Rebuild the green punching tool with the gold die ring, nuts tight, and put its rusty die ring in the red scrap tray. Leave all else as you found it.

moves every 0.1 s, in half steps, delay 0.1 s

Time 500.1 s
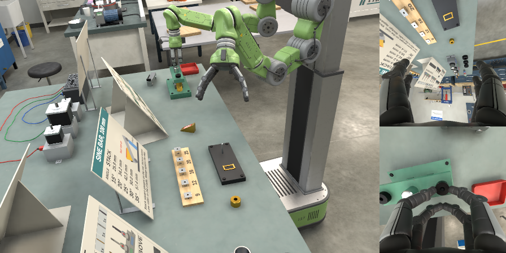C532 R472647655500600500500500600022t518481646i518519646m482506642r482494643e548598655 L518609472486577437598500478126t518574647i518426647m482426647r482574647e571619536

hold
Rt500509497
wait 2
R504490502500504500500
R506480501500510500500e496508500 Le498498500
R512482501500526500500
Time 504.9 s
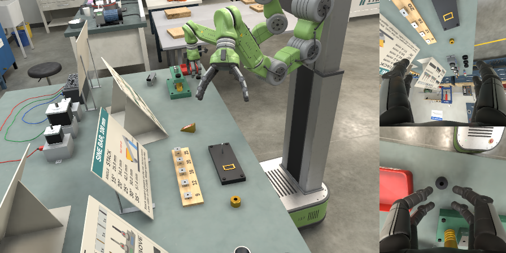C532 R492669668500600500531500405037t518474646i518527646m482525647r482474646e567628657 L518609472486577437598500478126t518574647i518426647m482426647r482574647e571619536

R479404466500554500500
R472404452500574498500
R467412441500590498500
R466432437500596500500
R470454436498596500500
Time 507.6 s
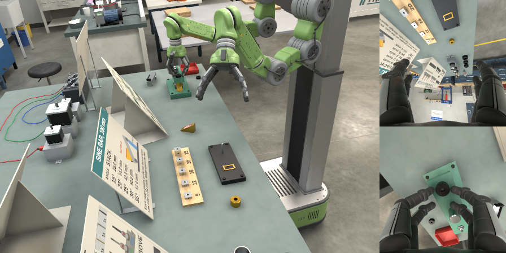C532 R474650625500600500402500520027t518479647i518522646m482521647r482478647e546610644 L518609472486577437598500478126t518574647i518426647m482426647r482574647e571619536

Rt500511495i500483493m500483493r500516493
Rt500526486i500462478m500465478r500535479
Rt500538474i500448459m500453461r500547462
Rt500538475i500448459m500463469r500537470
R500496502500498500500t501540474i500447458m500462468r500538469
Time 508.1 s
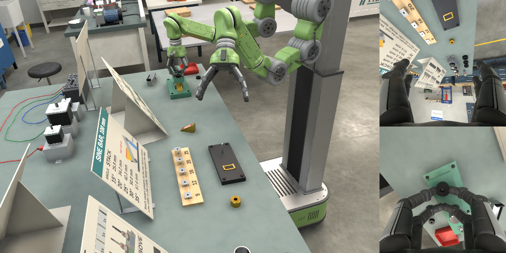C532 R474651625500600500402500520020t518483645i518519645m482504640r482495640e546610644 L518609472486577437598500478126t518574647i518426647m482426647r482574647e571619536

R498496502500488500500m500462469r500537470
R496496502498476500500
R494496501498462500500
R492496501500448502500
R488496497500422502500
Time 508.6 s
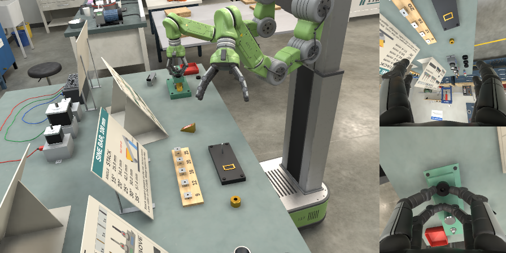C532 R473651626500600500400500498019t520483645i518518645m482504640r482495640e545609644 L518609472486577437598500478126t518574647i518426647m482426647r482574647e571619536

R485496493500398500500
R485496489500388500500e488472495
R489496487498386500500e490470495 Le500500502
R493496485498386500500
R497496484500388500500
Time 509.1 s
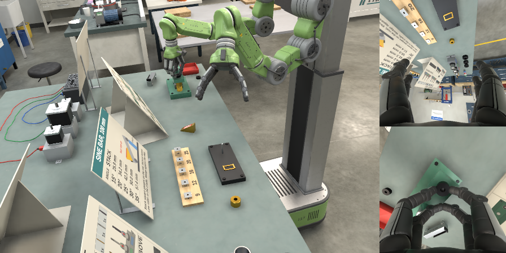C532 R469650624500600500445500417020t519483645i518519645m482504640r482495640e543603643 L517609472486577437598500478126t518574647i518426647m482426647r482574647e571619537

R500496482500388502500
R504496482500388500500
R509496483500388500500e497496492
R511496485500388500500e499504494
R515496489500390500500e504504496
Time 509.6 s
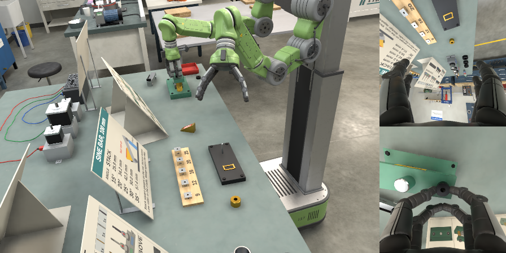C532 R469650619500600500546500411020t519483645i518519645m482504640r482495640e542599641 L518610472486577437598500478126t518574647i518426647m482426647r482574647e571619536

R517496490500390500500e506504495
R520496494500388500500e506506497
R522496498500388500500e508504499
R520496502500390500500i501447458e510502501
R521496506502388500500i501447458e508508501
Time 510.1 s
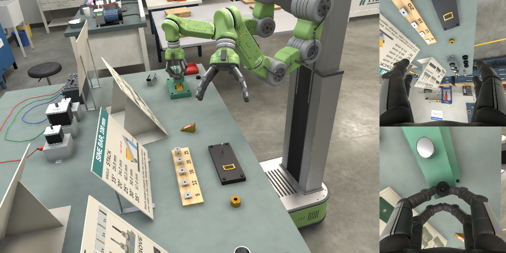C532 R473650616500600499600500496020t519483645i518519645m482504640r482495640e545601641 L518609472486577437598500478126t518574647i518426647m482426647r482574647e571619536

R519496510502388500500i501447458e508512503 Le496500498
R517496515502388500500t499539474i502447458
R514496517500390500500i502447458
R512496519500390500500i502447458
R508496521500388500500t500539475i502447458
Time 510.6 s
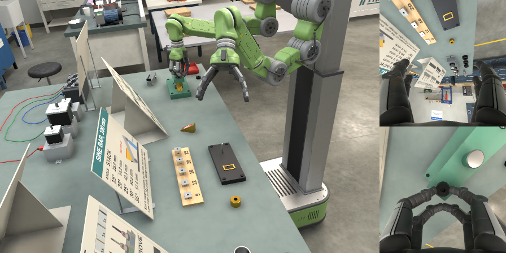C532 R477650618500600499552500585020t518483645i518519645m482504640r482495640e549601642 L518609472486577437598500478126t518574647i518426647m482426647r482574647e571619536

R504496522500392502500i502447458
R502496518500412502500i502447458
R499496514502438502500t500531483i502456472m500469478r500530479
R499496508502468500500t500511496i501482494m500488495r500512495
R500496504500490500500t500499500i500500501m500500501r500500501
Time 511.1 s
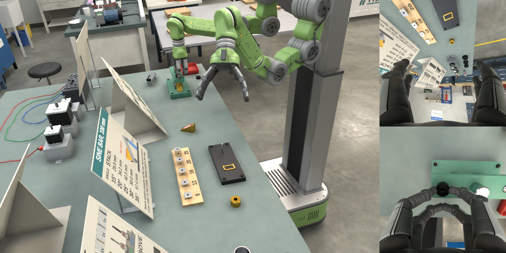C532 R478650622500600500475500597020t519483645i518519646m482504641r482495641e551600644 L518609472486577437598500478126t518574647i518426647m482426647r482574647e571619536

Rt500499500i500501500m500501500r500499500
R500498502500504502500t500501499i500499499m500499498r500501498
R500500502500506500500t500502499i500499499m500499498r500501498
R502498500500510500500t500499499i500503499m500502499r500498499
R502494498500528500500t500494500i500507500m500513503r500489503
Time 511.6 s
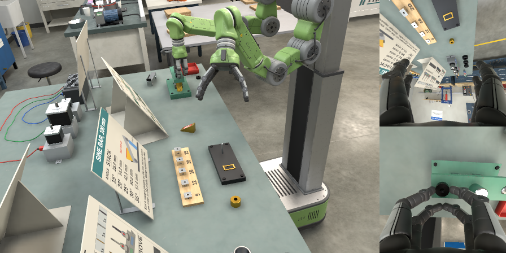C532 R478650622500600500476500597025t518479646i518520646m482506641r482493641e551600644 L518609472486577437598500478126t518574647i518426647m482426647r482574647e571619536

R503490494500552500500t500492500i500508500m500515504r500486504
R501488490500580500500t500494501i500504501m500514505r500486505
R499490486500604500500t500499501i500500501m500509503r500491503
R495494484500614500500t500502501r500495502
R493498485500618500500t500502500m500503500r500497501
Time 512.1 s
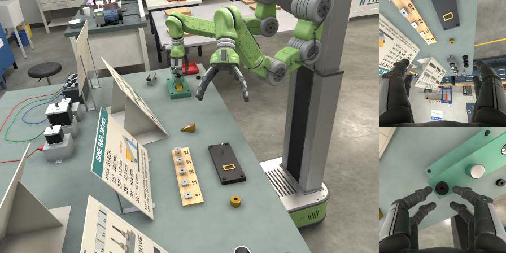C532 R477648619500600500545500590038t518473647i518527647m482523646r482477646e549602643 L518609472486577437598500478126t518574647i518426647m482426647r482574647e571619536

R489500489500618500500m500502500
R487500493500616500500
R486498497500616502500e481508494
R484498499500616502500e482500496 Le498498500
R484498503498616500500e482498498 Le498496500
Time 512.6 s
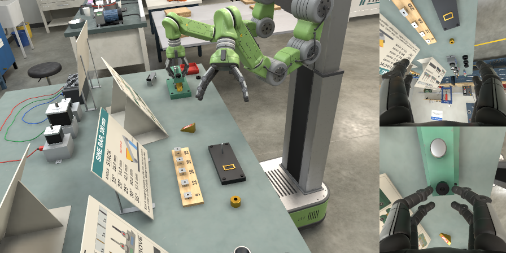C532 R473648616500600500600500500035t518474646i518526647m482525646r482475647e544607640 L518609472486577437598500478126t518574647i518426647m482426647r482574647e571619536

R485498509498618500500
R487498513500618500500e486500501
R489500515500616500500e492494503
R493500517500616500500e494498505
R498498518500616500500e496504504
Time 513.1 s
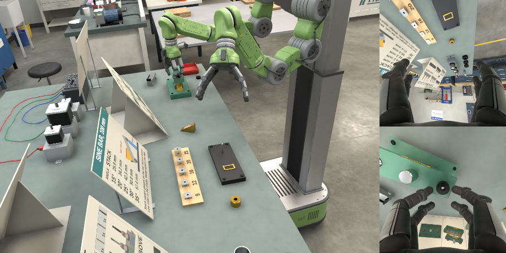C532 R469648619500600500545500410035t518474646i518526647m482525646r482475647e540607641 L518609472486577437598500478126t518574647i518426647m482426647r482574647e571619537

R500496520500616500500e501502506
R504498520500618500500e503502508
R508500519500618500500e507502507
R512500517500616500500e509502507
R515498513500616500500e510502505
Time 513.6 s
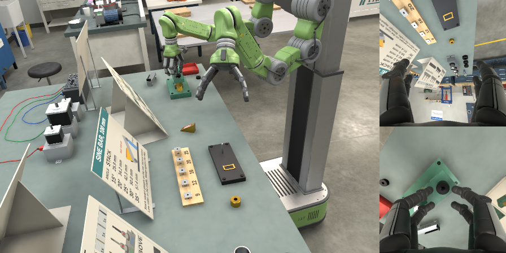C532 R469648624500600500439500420035t518474646i518526647m482525646r482475647e541607643 L518609472486577437598500478126t518574647i518426647m482426647r482574647e571619537

R519500510500616500500e512502505
R521502506500616500500e516502505 Le494504497
R520506504500614500500t500502500i500499500m500499500r500501500e514510503
R516510501500594500500t500505499i500492498m500494499r500507498
R512508499500566500500t500502500i500497500m500498500r500502500
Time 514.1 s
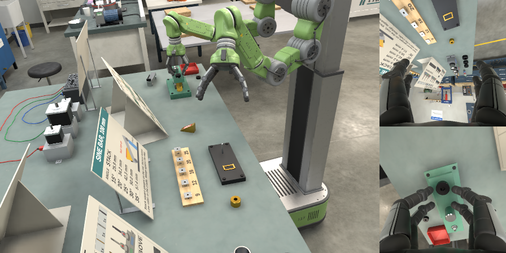C532 R474649625500600500401500515034t518475646i518525647m482525646r482475647e545609644 L518609472486577437598500478126t518574647i518426647m482426647r482574647e571619536

R506504499500534500500t500504500i500495500m500496500r500505500
Rt500503501i500497501m500496501r500503501
Rt500504500i500495500r500504500
R502498502500500500500t500499500i500499500m500495500r500505500
Rt500509497i500487496m500489496r500511496
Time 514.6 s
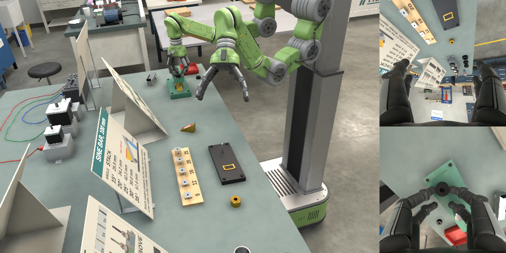C532 R475650625500600500407500537025t519479647i518520647m482519647r482481647e546612644 L518609472486577437598500478126t518574647i518426647m482426647r482574647e571619536

R502500502t500525489i500465482m500467483r500532483
Rt500539477i500450463m500454465r500545465
Rt500541473i500447457m500460466r500540466
Rt500540475i500448460m500463470r500537471
Rt500538476i500449461m500464471r500536472
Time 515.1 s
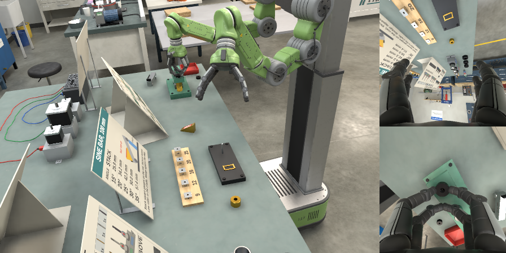C532 R475650625500600500407500537020t518482646i518518646m482505641r482496640e546612644 L518609472486577437598500478126t518574647i518426647m482426647r482574647e571619536

Rt500538477m500464472r500535473
Ri500449462
Rt500537478m500465473r500535474
Ri500450463r500534474
Ri500450464m500466474
R500496504r500534474
Rt500536479i500451465m500466475r500533475
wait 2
R498496504500476500500
R492496505500448500500
R488496503498418500500t500535480i500452466m500467475r500532476
R484496501498394500500
